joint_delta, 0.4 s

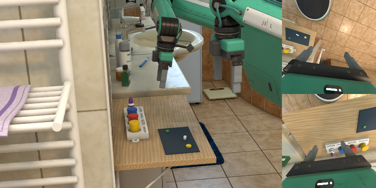R joints 111 48 -104 130 -87 83 -90, 458 -180 130, 16 -3 -99, 16 99 0, 80. L joints 128 69 -98 121 116 -106 55, 419 341 280, 0 0 -100, 0 100 0, 110. Torso joints 580. Camera 893 1429 661, -20 -92 -33, -97 23 -5

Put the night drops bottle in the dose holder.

done
